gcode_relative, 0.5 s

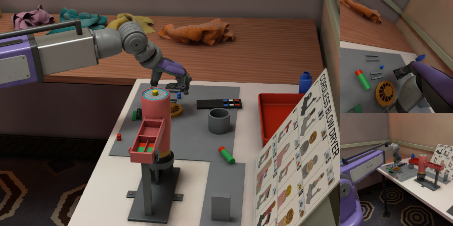R 582 463 61, 0 0 -100, 64 77 0, 82, tips 15 -1 122, 24 95 122, 6 96 123, -8 31 78, -18 32 70. Base. Camera 1076 -865 795, -31 82 -49, 94 33 -4

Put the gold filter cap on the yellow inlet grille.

G91 G1 X-0.4 Y-1.2 Z-17.7 A0.0 B0.0 C0.0 S82.2
